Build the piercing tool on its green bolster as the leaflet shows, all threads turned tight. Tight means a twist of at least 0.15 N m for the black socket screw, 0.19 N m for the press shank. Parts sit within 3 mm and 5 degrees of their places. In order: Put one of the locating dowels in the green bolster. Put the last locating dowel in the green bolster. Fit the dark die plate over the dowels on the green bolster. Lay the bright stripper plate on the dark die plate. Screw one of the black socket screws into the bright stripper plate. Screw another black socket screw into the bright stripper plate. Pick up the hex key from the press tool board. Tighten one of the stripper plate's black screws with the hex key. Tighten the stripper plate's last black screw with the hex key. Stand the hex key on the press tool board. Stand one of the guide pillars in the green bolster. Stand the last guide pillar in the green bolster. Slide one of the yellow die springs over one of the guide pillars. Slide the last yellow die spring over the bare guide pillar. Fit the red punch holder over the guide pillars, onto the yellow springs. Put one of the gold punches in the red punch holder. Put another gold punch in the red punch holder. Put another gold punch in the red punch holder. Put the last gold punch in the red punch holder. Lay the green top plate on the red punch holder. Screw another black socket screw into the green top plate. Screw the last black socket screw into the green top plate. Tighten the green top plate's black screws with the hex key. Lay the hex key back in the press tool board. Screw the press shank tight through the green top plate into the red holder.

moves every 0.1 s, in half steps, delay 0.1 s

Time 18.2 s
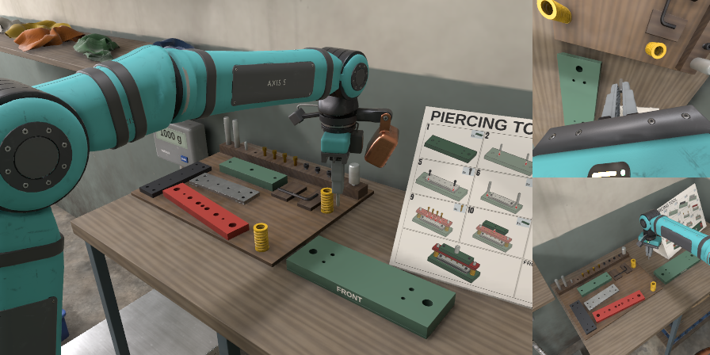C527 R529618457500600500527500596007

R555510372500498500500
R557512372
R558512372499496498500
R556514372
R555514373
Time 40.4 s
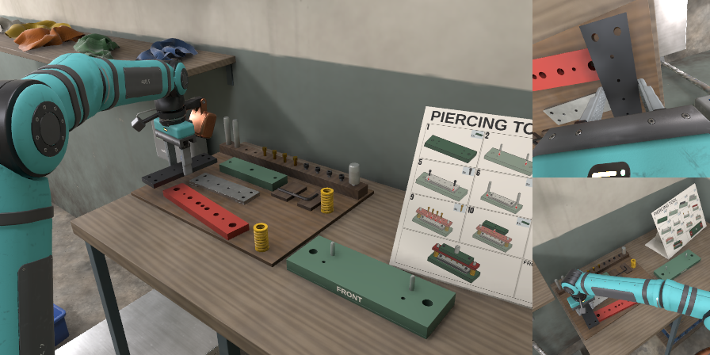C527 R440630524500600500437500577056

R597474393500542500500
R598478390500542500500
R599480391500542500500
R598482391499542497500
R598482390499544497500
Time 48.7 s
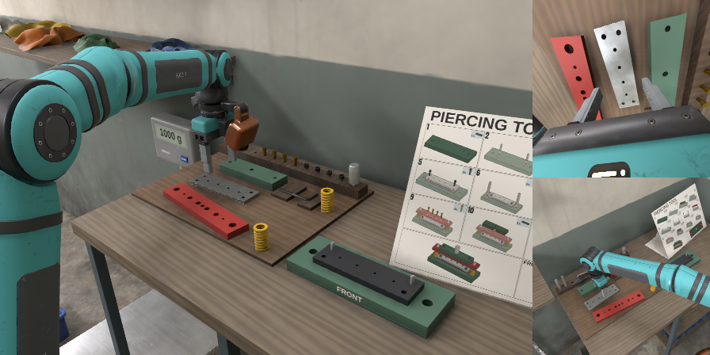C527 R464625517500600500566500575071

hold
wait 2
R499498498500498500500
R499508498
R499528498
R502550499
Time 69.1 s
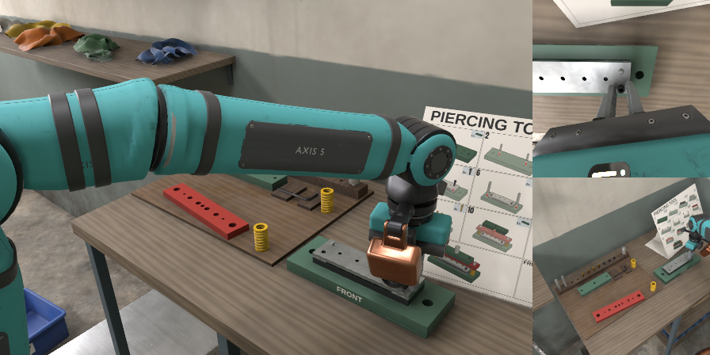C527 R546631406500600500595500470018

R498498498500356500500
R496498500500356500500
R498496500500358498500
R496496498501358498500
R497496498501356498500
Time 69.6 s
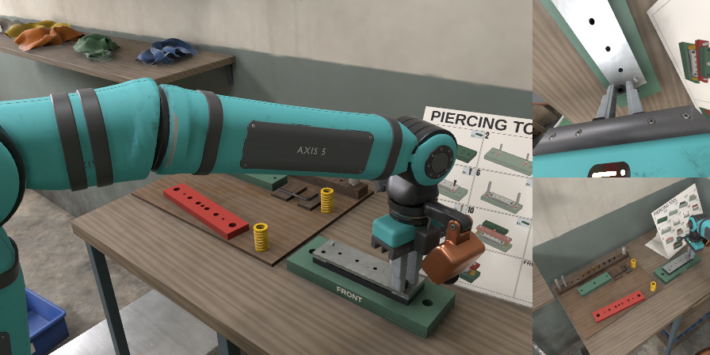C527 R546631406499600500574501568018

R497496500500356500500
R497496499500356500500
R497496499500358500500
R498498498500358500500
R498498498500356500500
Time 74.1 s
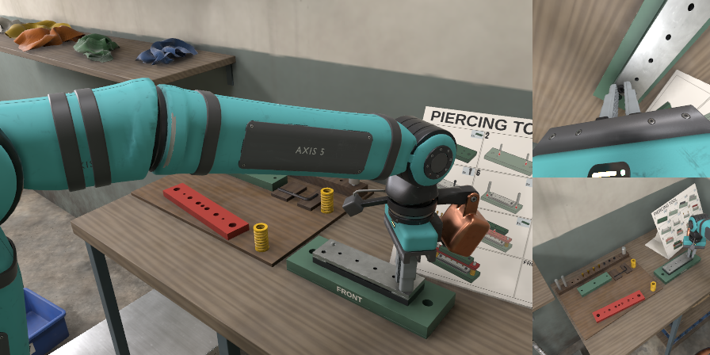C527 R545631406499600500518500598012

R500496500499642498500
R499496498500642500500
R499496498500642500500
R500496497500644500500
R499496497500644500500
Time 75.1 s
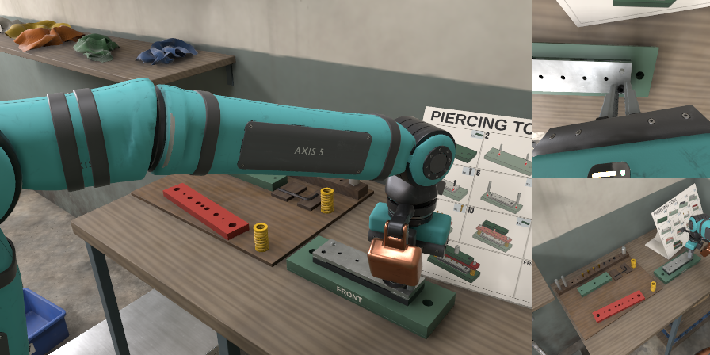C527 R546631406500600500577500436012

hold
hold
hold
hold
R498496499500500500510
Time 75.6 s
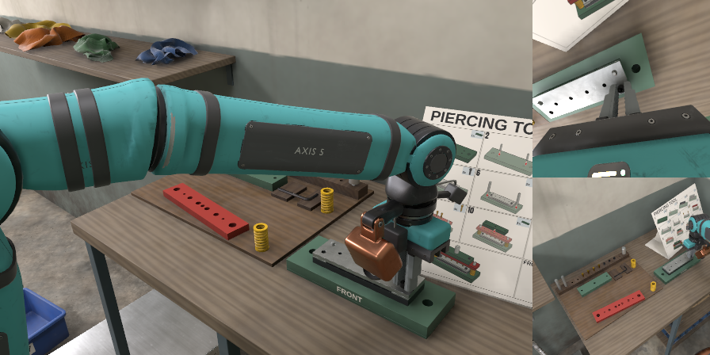C527 R546631406500600500561500421012

R498496499500500500506
hold
hold
R497498500500492500500
R496498499500454500500
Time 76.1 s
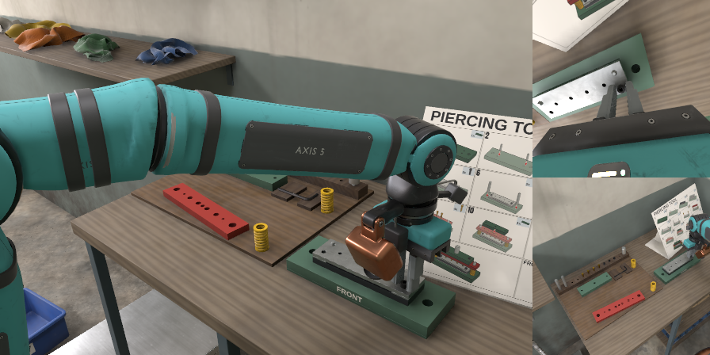C527 R546631406500600500562500421018

R497498498500410500500
R499498499500376500500
R499498498500362500500
R497498499500358500500
R497496499499356498500
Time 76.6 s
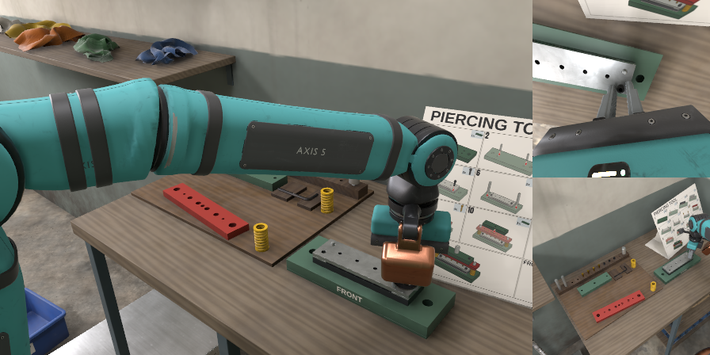C527 R546631406499600500600501490018

R498496500500356498500
R498496500500356498500
R498498499500356500500
R497498498500356500500
R496498499500356500500
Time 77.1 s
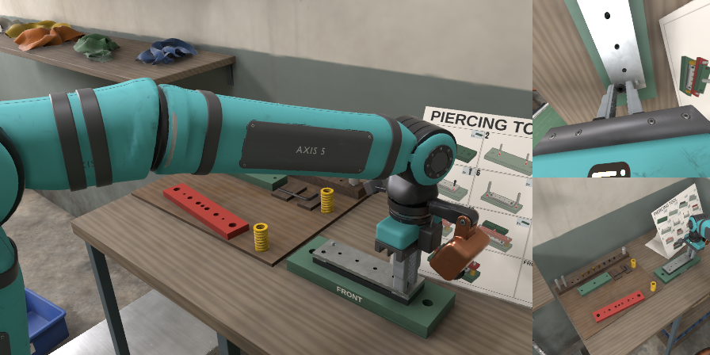C527 R546631406499600500558501582018

R497496500502358499500
R497496499502358499500
R498496498500358500500
R498498498500356500500
R498498500500356500500
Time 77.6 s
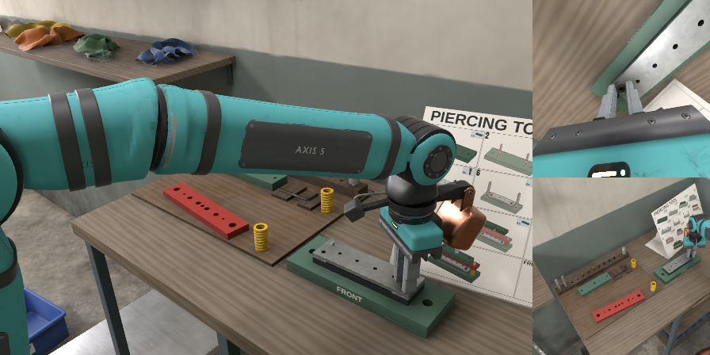C527 R546631406500600499459501591018

R498498499500356500500
R498496499500358500500
R499496499500358500500
R497496499500356500500
R497498499500356500500
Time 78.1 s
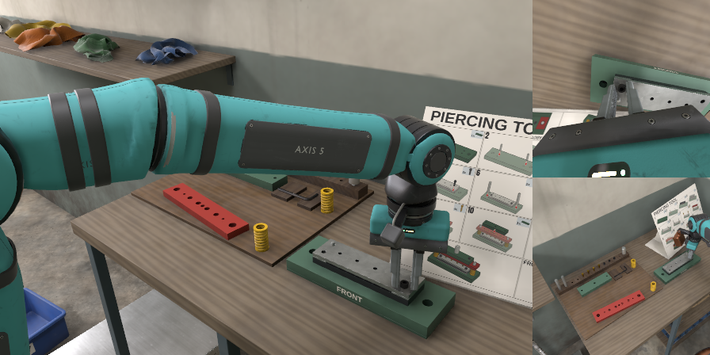C527 R546631406500600499401500511018

R498498498500356500500
R498498500500358500500
R498496499500358500500
R498496499499356502500
R499496499499356501500
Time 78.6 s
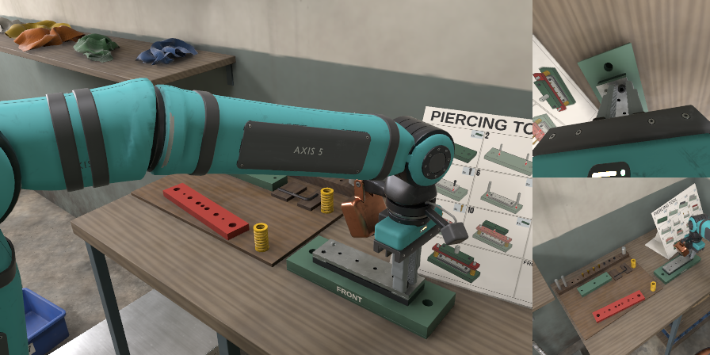C527 R546631406501600500441500419018

R497498500500356500500
R497498499500364500500
R498498498500404500500
R498496500500448500500
hold
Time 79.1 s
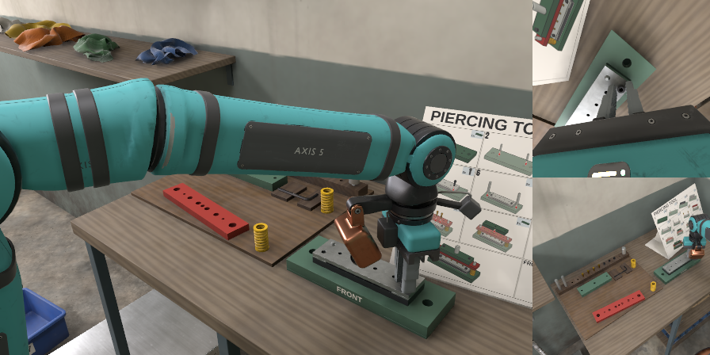C527 R546631406500600500519500402018

R498496500500496500482
hold
hold
hold
R498498500500508500500
R498498500500546500500
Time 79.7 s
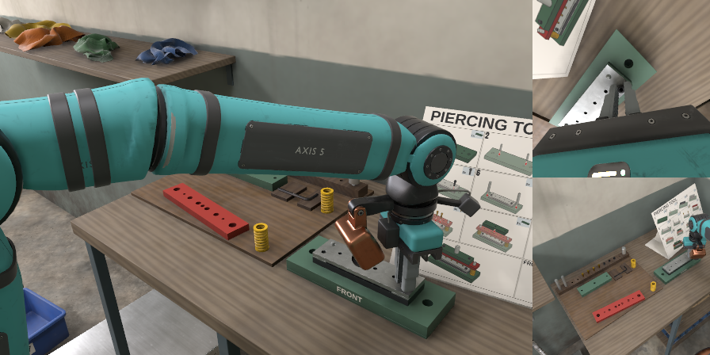C527 R546631406500600500521500402012

R498498500500590500500
R498498500500624500500
R498498500500638500500
R498498498500642500500
R497498499500642500500
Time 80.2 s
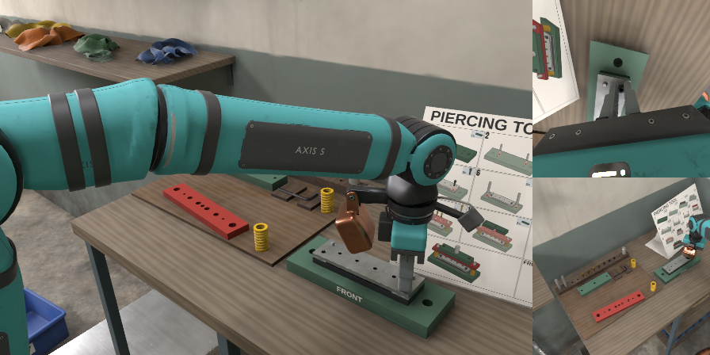C527 R546631405500600500452500412012

R497498499502644499500
R497498500501644499500
R497498501501644498500
R497498501501642498500
R498498500500642498500
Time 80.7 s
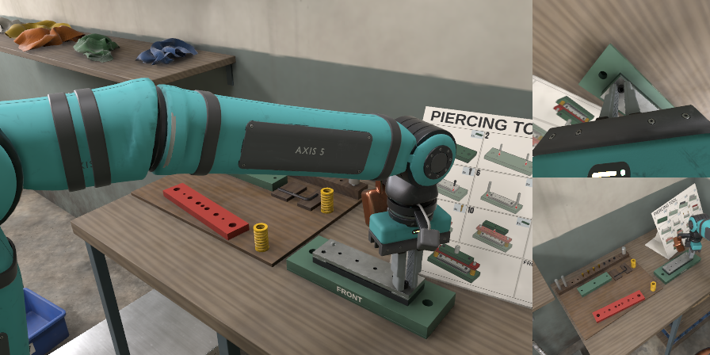C527 R546631405500600500400500498012

R500498500500644498500
R500498500500644500500
R500498500500644500500
R500498500500642497500
R500498500500642497500
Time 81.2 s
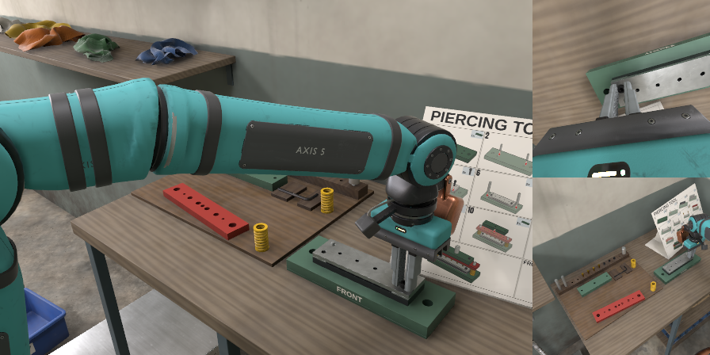C527 R545631405499600500447500585012

R500498500499644497500
R500498500500644498500
R500498500500644498500
R500498500500642498500
R499498498500644500500
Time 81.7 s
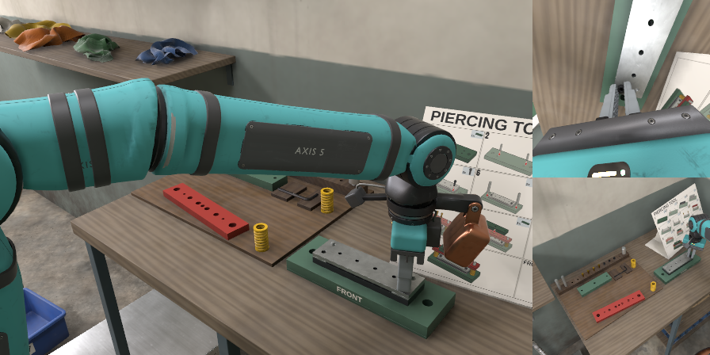C527 R545631406500600500547500588012

R499498498500644500500
R500498497500644500500
R499498497500642500500
R499498497500642500500
R498498498498644502500
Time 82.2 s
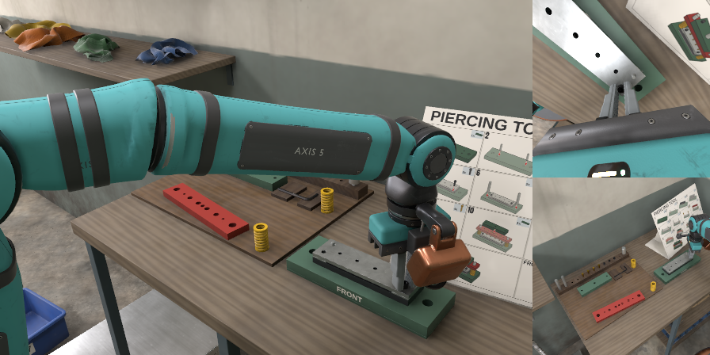C527 R546631406500600501600500504012

R498498498498644502500
R499498498500636500500
R499498498500596500500
R499498498500552500500
hold
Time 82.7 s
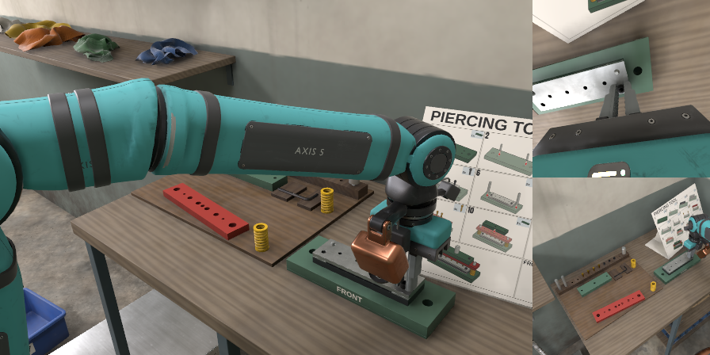C527 R546631406500600500565500424012

hold
hold
hold
R498498499500500500510
R498498499500500500506
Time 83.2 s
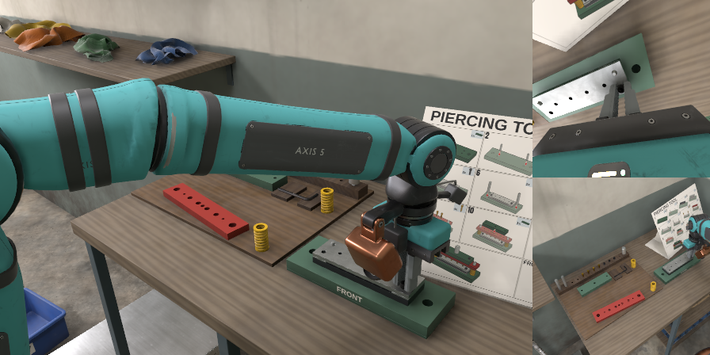C527 R546631406500600500561500421022

hold
hold
R496496499500474500500
R496496499500430500500
R498496499500390500500
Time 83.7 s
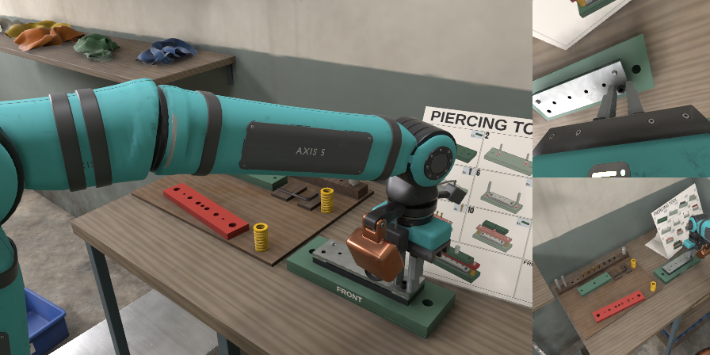C527 R546631406500600500572500430018

R499498499501368499500
R499498498502360499500
R497498499500358500500
R498496498500356498500
R498498500500356498500
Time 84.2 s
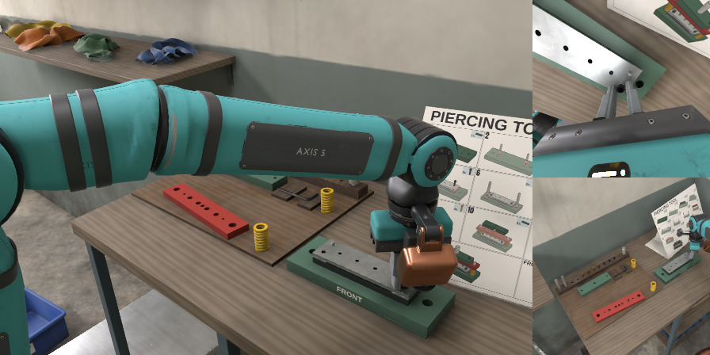C527 R546631406499600500598501522018

R496498499500356498500
R496498498500358500500
R498496499500358500500
R499496499500356500500
R497496499500356500500
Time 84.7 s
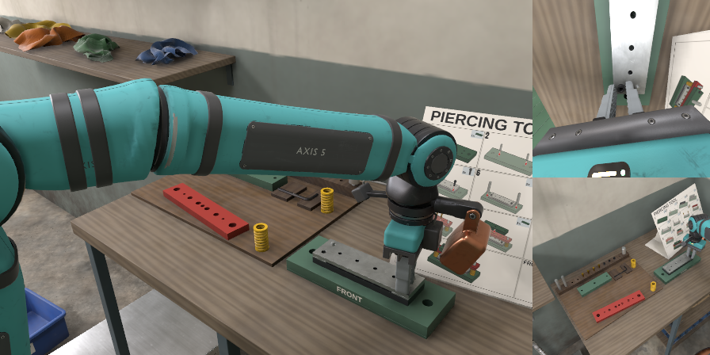C527 R546631406499600500530501595018

R497498499500356500500
R498498500502358500500
R498498500502358500500
R498496499501356498500
R497496498501356498500
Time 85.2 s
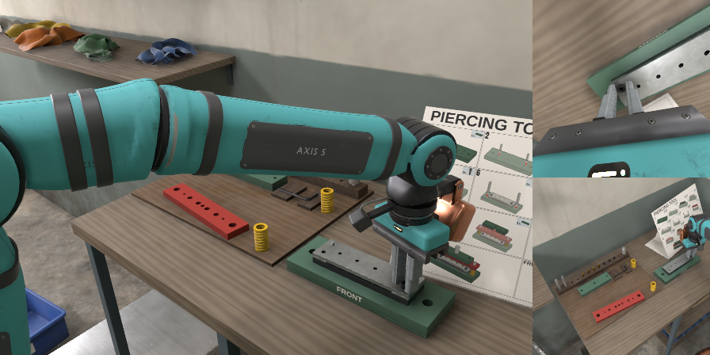C527 R546631406500600500433500574018

R497496497500356500500
R497498500500358500500
R497498499500358500500
R498498500500356500500
R498496498500356500500
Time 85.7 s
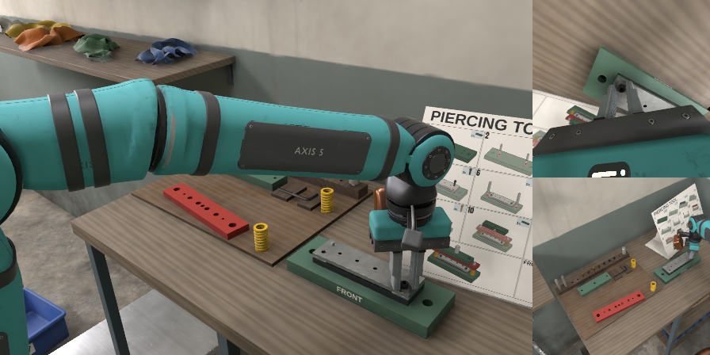C527 R546631406500600500402500479018

R498496500500356500500
R498496499500358500500
R498496499500358500500
R499498499500356500500
R497498499500356500500
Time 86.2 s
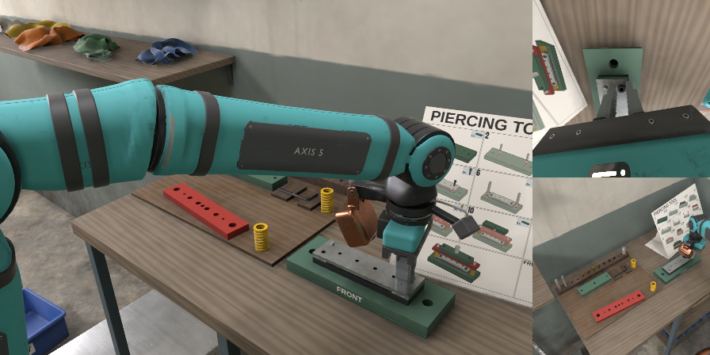C527 R546631406500600501469501405018

R497498499498382501500
R498496500498426500500
R498496500
hold
R498498500500498500482
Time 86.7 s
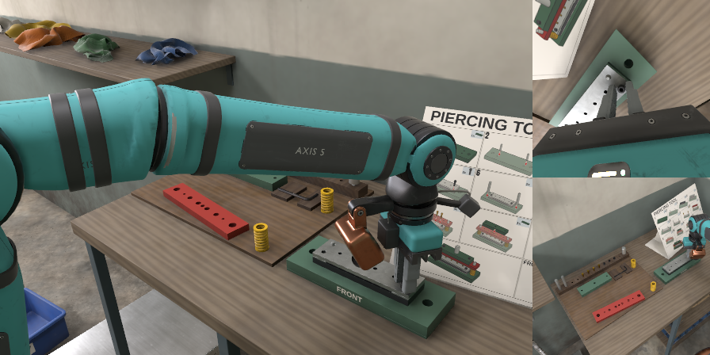C527 R546631406500600500521500402018

hold
hold
hold
R498498500500526500500
R498498500500570498500
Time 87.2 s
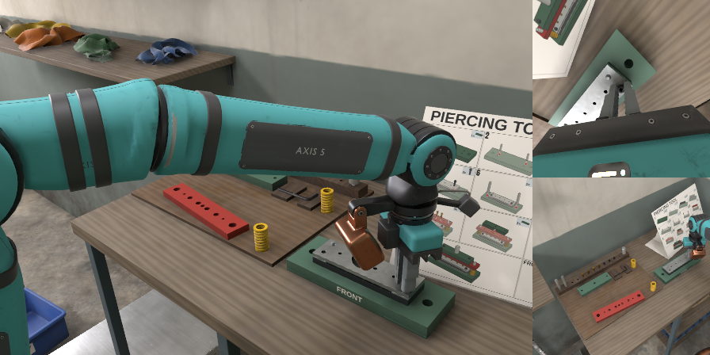C527 R546631406500600500519500402012

R498498500500610498500
R498498500500632500500
R498498500502640500500
R498498499502644499500
R497498499502644499500
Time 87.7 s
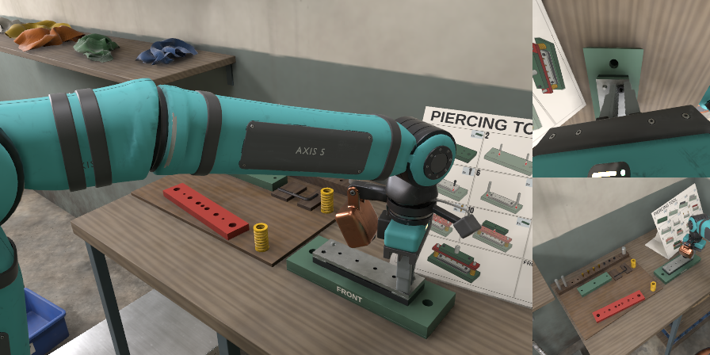C527 R546631405500600500435500424012

R497498500502644499500
R497498500501642498500
R497498501501642498500
R498498500500644498500
R498498500500644498500
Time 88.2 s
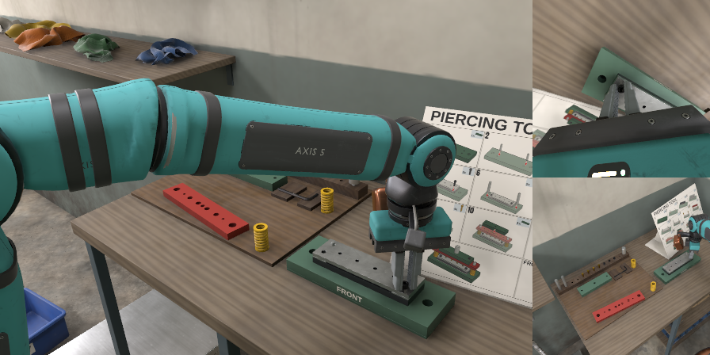C527 R546631405500600500402500518012

R500498500500644498500
R500498500499642498500
R500498500500642500500
R500498500501644499500
R500498500499644497500
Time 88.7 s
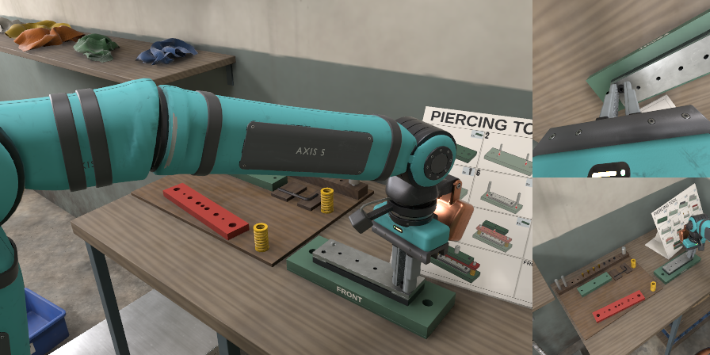C527 R545631406499600500466500594012

R500498500499644497500
R500498500498644498500
R500498500500644498500
R500498500499642498500
R499498498500642500500
